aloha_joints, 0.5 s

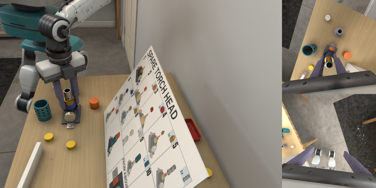R joints 123 14 -95 79 -58 98 -113, 439 -30 279, 0 0 -100, 0 -100 0, 128. L joints -45 114 31 94 106 -73 -104, 438 457 59, 0 0 -100, -86 50 0, 37. Torso joints 312. Base. Camera 880 829 547, -75 -21 -63, -32 95 6
[-0.777, 1.983, 0.536, 1.644, 1.853, -1.278, -1.812, 0.29, 2.153, 0.236, -1.666, 1.387, -1.020, 1.716, -1.977, 1.00, 0.312, 0.000, 0.000, 0.000]

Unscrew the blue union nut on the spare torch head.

[-0.724, 2.020, 0.447, 1.645, 1.899, -1.233, -0.725, 0.21, 2.154, 0.236, -1.666, 1.385, -1.020, 1.717, -1.978, 1.00, 0.312, 0.000, 0.000, 0.000]
